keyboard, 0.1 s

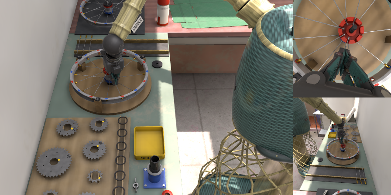R -153 1030 1122, -7 99 15, 92 0 39, 1. Base. Camera 1130, 0 72 70, 100 0 0

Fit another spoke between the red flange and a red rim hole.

> z11
